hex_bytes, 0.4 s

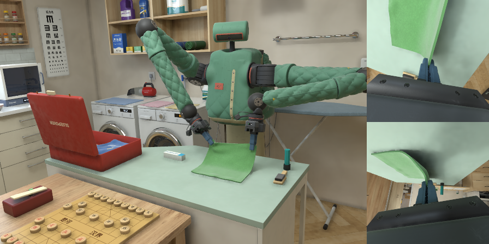R 116 481 1498, 51 65 -57, 55 26 79, 3. L 293 476 1377, -15 97 -21, 56 25 79, 3. Base. Camera 1375, -1 24 97, 100 5 0

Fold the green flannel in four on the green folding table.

8086F081A7097FD911FE47FB6E882369A800801FB9800800800
